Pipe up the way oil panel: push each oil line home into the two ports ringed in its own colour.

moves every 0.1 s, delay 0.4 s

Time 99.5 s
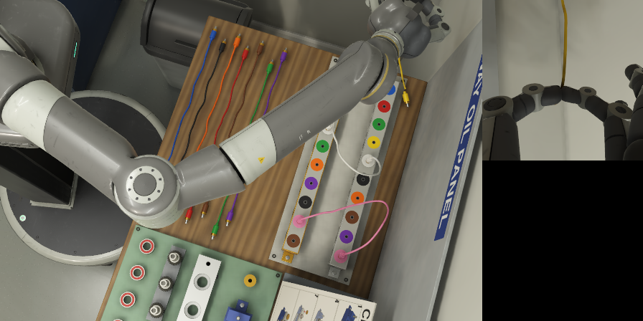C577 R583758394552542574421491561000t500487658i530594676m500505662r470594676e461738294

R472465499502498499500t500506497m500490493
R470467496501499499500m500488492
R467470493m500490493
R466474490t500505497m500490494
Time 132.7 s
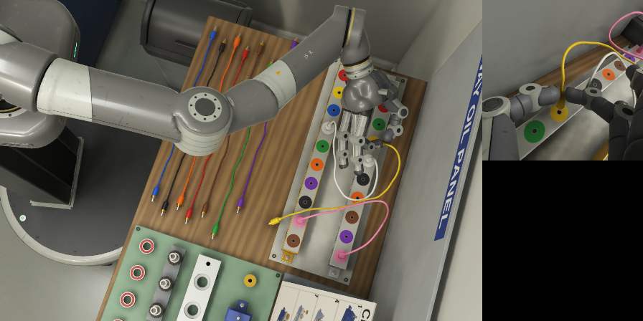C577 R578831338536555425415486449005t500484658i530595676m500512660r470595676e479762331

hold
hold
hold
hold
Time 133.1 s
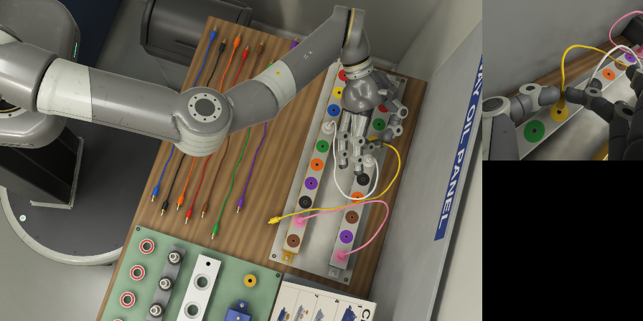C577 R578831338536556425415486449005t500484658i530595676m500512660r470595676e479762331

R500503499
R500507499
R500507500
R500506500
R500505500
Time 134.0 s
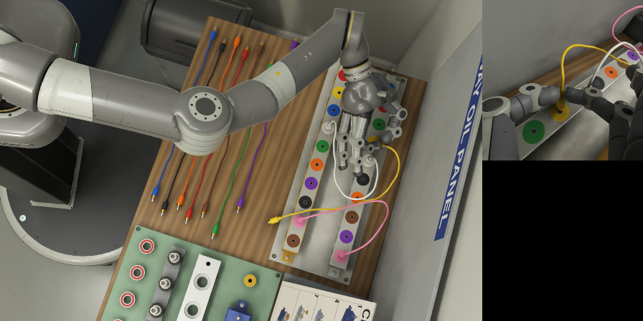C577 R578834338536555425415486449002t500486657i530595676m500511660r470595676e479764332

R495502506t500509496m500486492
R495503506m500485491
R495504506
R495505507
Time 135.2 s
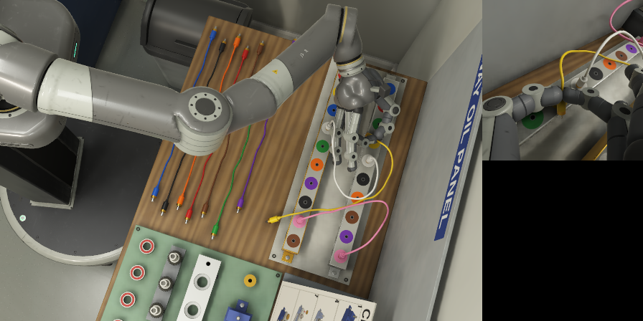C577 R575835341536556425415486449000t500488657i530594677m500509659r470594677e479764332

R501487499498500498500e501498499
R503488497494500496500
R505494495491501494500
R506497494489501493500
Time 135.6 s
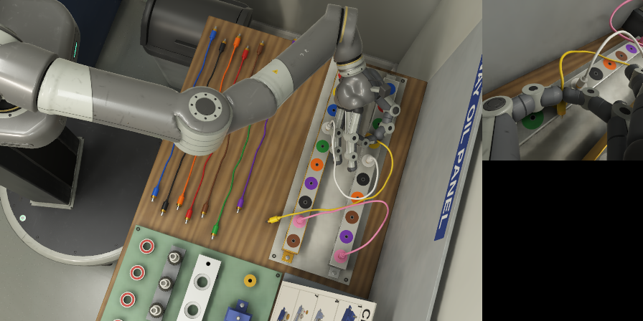C577 R575833341537554425415486449000t500488657i530594677m500509659r470593676e479763332

R506498495488501493500
R504498495490500494500i500501500r500501500
R503499498494500495500t500504498
hold
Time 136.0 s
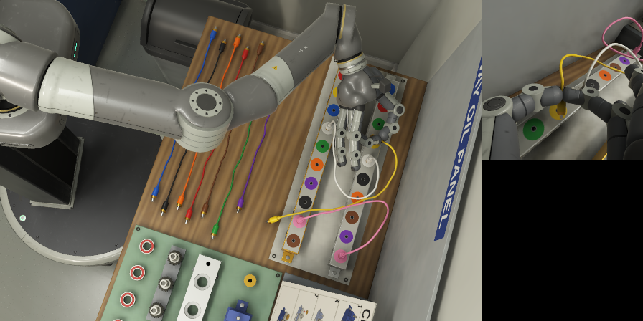C577 R577830339540542419414487451000t500488657i530594677m500509659r470593676e480765335

R500499500
R500499499499500500500
R500500499
hold
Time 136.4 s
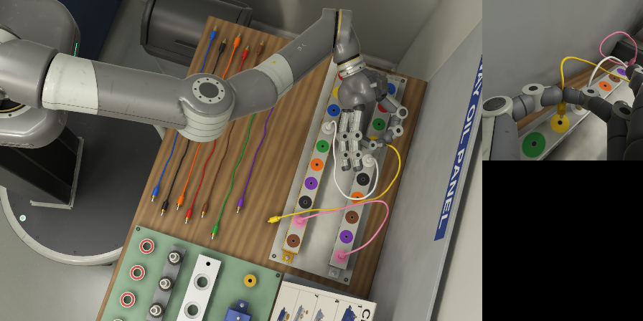C577 R579829338542531415413488453000t500488657i530595676m500509660r470595676e480767340

hold
hold
R500504500
R499508501
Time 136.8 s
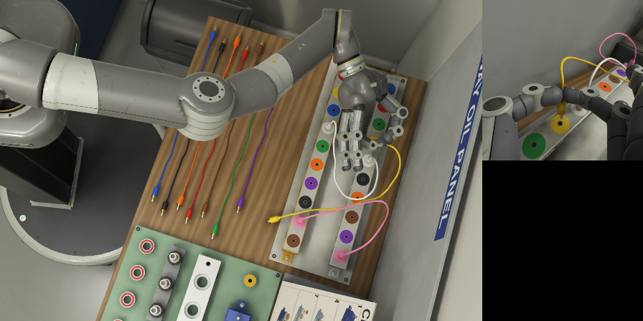C577 R579829338542530414413488453000t500488657i530595676m500509660r470595676e480767340

R499509501
R500507500
R500505500
R500504500
R499502501502500501500
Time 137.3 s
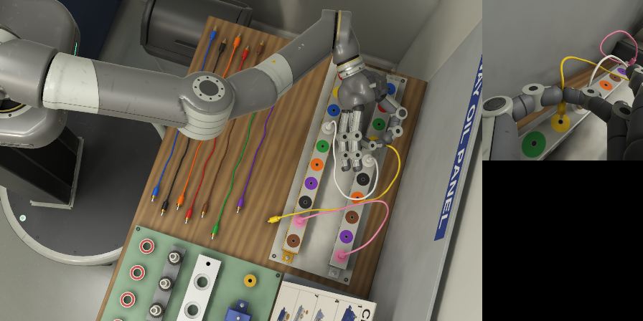C577 R578832338542530414412488453000t500488657i530595676m500509660r470595676e480769341

R498501503503500501500m500493496
R497501503503500502500t500505497m500491495
R497500504503500502500t500506497m500490494
R496500504504500502500t500507496m500488493
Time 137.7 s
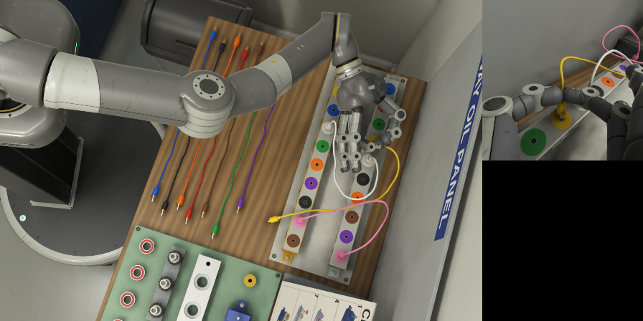C577 R579833338541531414412488453000t500488657i530595677m500509660r470595676e480769341

R495501504505501503500t500508495m500487492
R495501505505501503500t500509495m500486492
R495501507505500503500
R495502507505500504500
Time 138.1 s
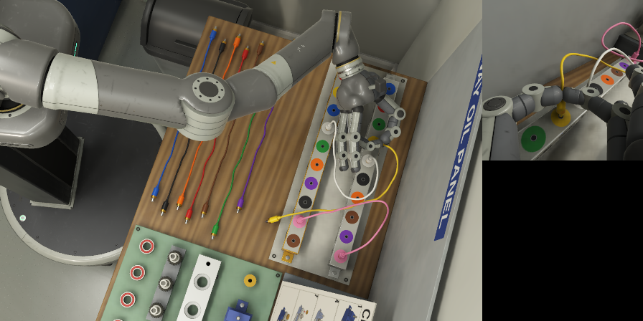C577 R578833339541535416413488453000t500488658i530595677m500509660r470595676e480767339

R495503506505501503500
R496504504504501502500e499503497
hold
hold
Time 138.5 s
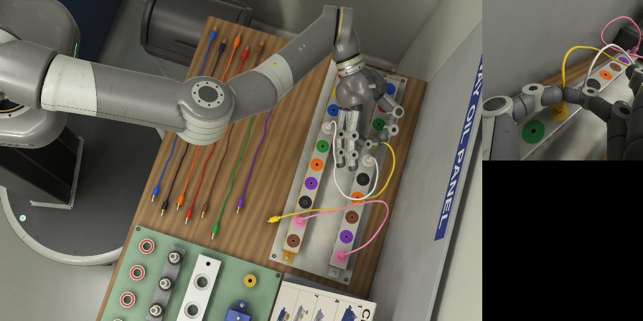C577 R576832340538543418413488453000t500487658i530595677m500509660r470595676e480765337

hold
hold
hold
hold
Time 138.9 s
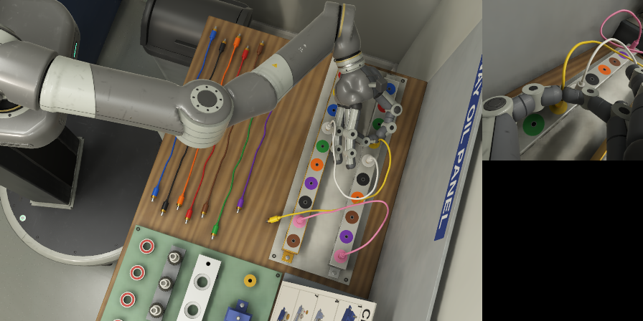C577 R575832341537546419412488453000t500487658i530595677m500508660r470594676e480766336

hold
R499503502
hold
hold
hold
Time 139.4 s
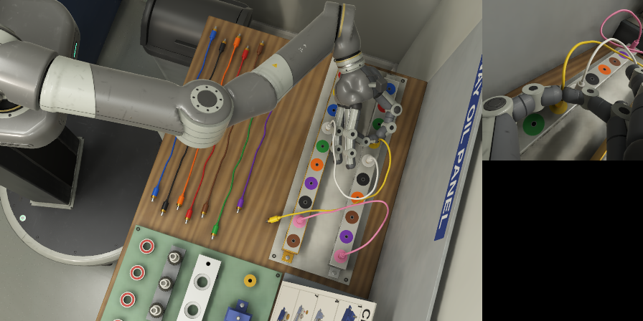C577 R575833341537546419412488453000t500487658i530595677m500508660r470594676e480766336

hold
hold
hold
hold
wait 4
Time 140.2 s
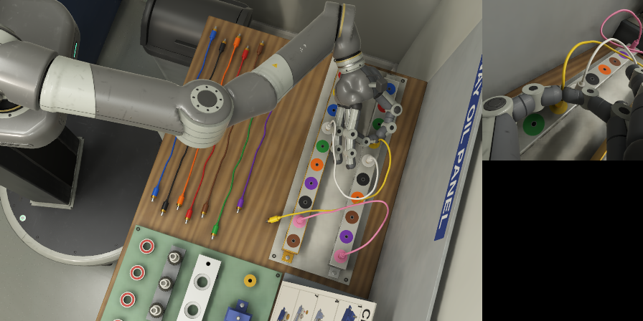C577 R575833341537546419412488453000t500487658i530595677m500508660r470594676e480766336

hold
hold
hold
hold
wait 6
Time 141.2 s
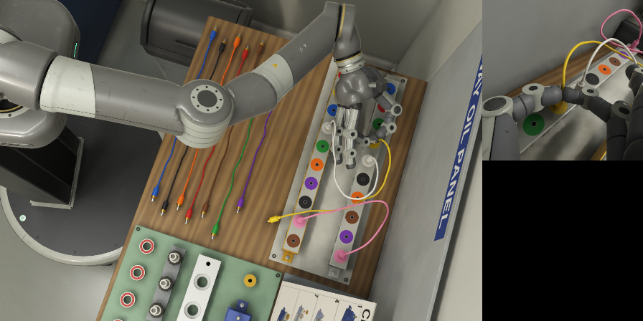C577 R575833341537546419412488453000t500487658i530595677m500508660r470594676e480766336

hold
hold
hold
hold
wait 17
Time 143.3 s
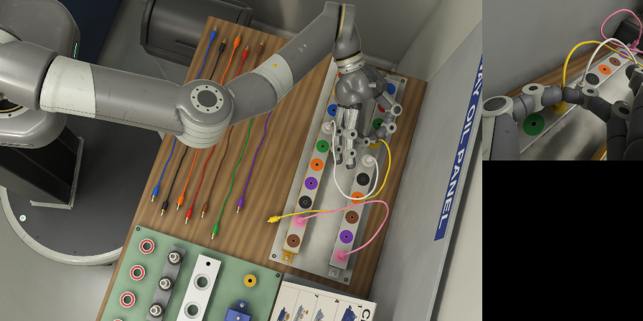C577 R575833341537546419412488453000t500487658i530595677m500508660r470594676e480766336

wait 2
R499507502
R498510502
R497513503
R498516503
R498513502
hold
R498513502
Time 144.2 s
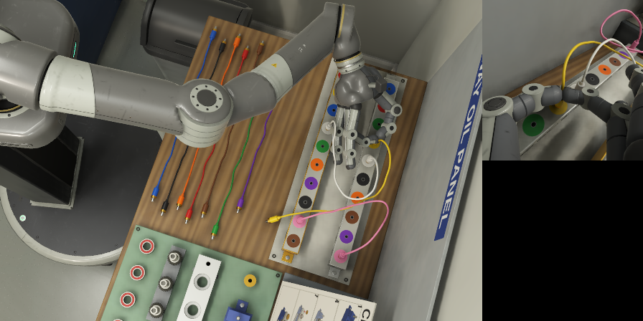C577 R575834341537546419412488453000t500487658i530595677m500508660r470594676e480766337

hold
hold
R498515502
R498516502
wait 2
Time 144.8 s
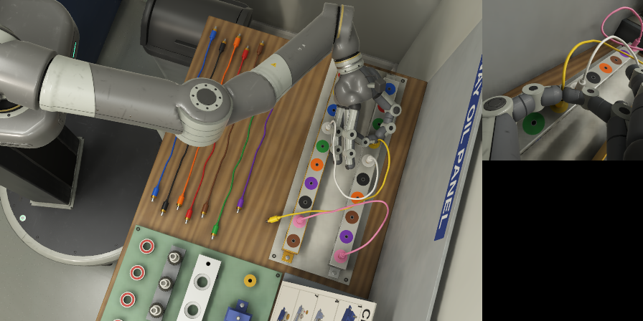C577 R575834341538545419412489453000t500488658i530595677m500508660r470594676e480767337

R498509501
R499504501
R499502501t500505496i500507496m500491495r500508496
Rt500498498i500520488m500501498r500517491
Rt500493500i500521487m500508500r500527483
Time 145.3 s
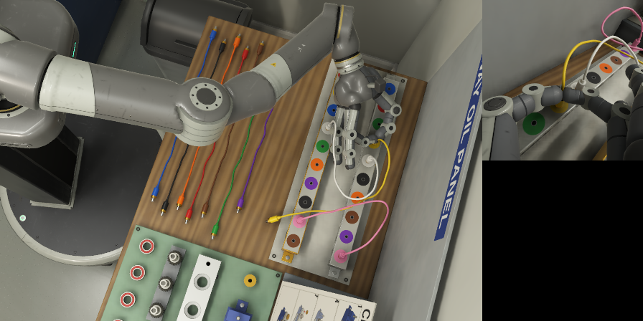C577 R575834341537546419413489453000t500488658i530595677m500509659r470594676e480766337

R499502501t500492500i500516490m500510501r500523484
Rt500492501i500513490m500511502r500519485
Rt500493501i500510492m500505501r500514488
Rt500497501m500501501r500510491
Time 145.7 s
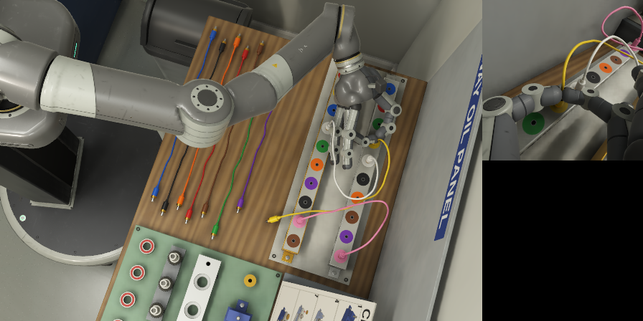C577 R575834341537546419413488453004t500485657i530613666m500512658r470614666e480766336

Rt500500501m500499500
Rt500501500r500502498
R499498501t500502500r500501499
R499493505501500500500r500499501
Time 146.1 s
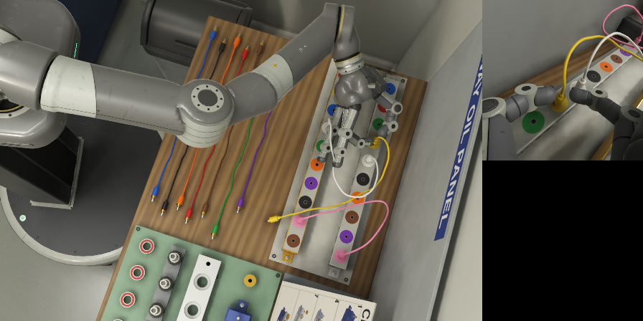C577 R575834341537547420413488453017t500478658i530624657m500519660r470629652e480766336

R499488510503500499500r500498502
R502483517508500498500r500497502
R505480521512500497500r500498502e501489495
R506478522514500496500r500498502
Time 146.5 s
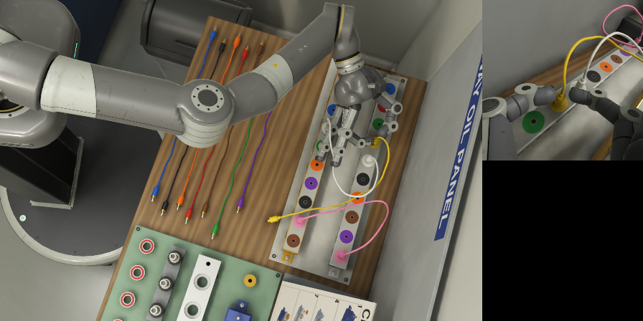C577 R575833342537547420413489453015t500480658i530624657m500518660r470629653e480765336

R507476521515501495500
R507473521516501495500r500498502
R507471521516500496500
R507469521514500496500r500499501e499488493
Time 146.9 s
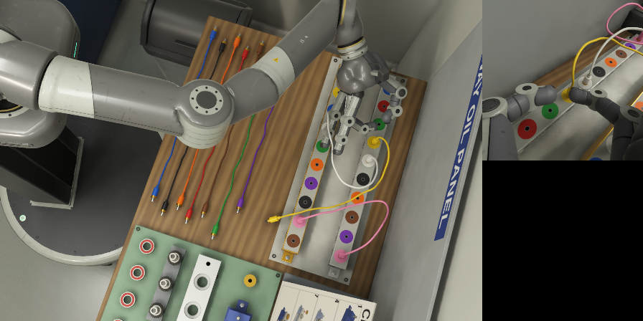C577 R577825351540557428413501451015t500480658i530624657m500518660r470627655e480760334

R506470521512500496500
R505477517509500497500
R504484511506499499500
R502493505
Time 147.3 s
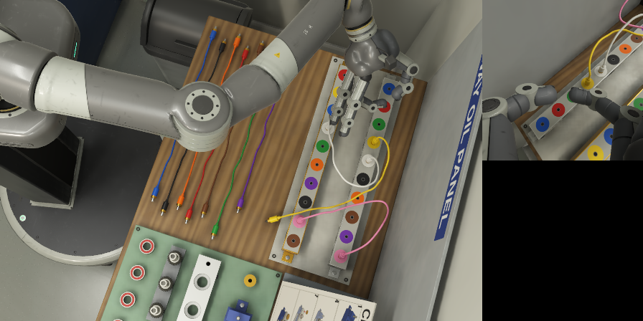C577 R581811362545570445413520455015t500480658i530624657m500518660r470625657e480753330

hold
R500500500500500499500
hold
hold
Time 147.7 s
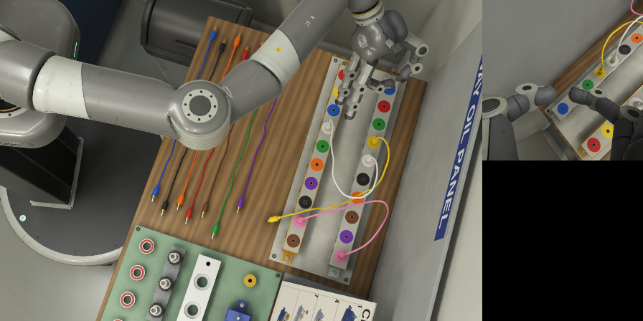C577 R582805366547573450414525456015t500480658i530624657m500518660r470625657e480750330

hold
R493499499502503500500t500498500m500502500
R485497497505507499500
R478494495507511497500e495497484
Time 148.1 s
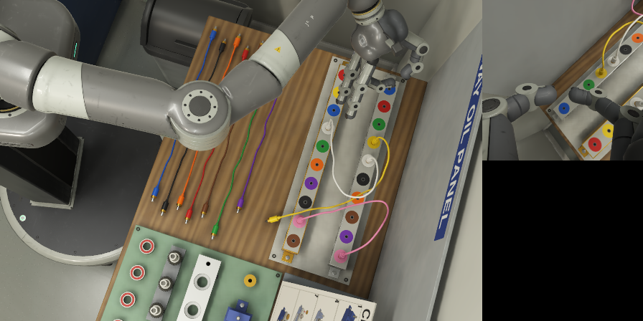C577 R582805366547573450414526456015t500480658i530624657m500518660r470625657e480750330

R473493494509513497500e494496481
R470493494510514497500t500499500e494492479
R469492493510515496500
R468494493510516497500
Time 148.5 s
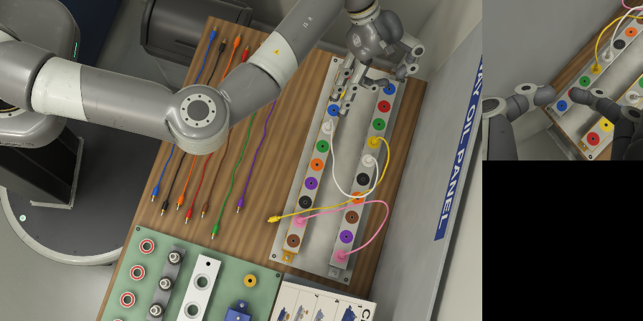C577 R576804365545575451411531466018t500479658i530624657m500520660r470624657e479749326

R469493493510516497500e491483481
R470493493510516497500e490484481
R470494492510515498500e488485479
R471495490510515498500e488486480
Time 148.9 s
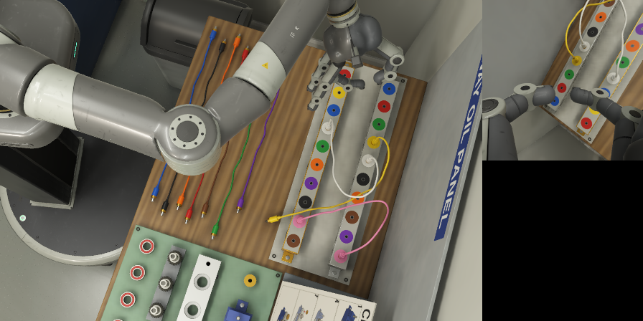C577 R560800362538580454409541495019t500478658i530624657m500520660r470624657e475743316

R473497488511515497500e486488478
R475498487511515497500e484489477
R476500485510516497500e483491477
R478501483510516497500e481495475
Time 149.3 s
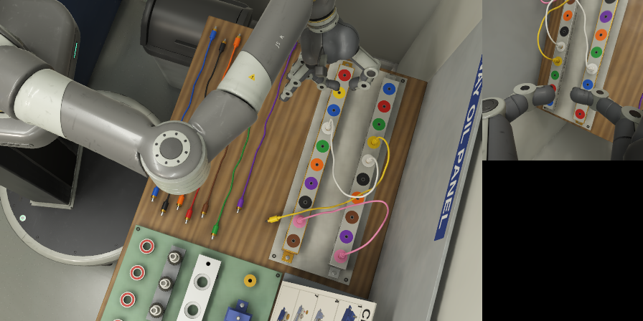C577 R547798358533585459414545522019t500478658i530624657m500520660r470624657e470737306

R480503482511515497500e480499475
R482505480511514497500e478503474
R483506478510514497500e476506473
R484507476510515497500e475508474
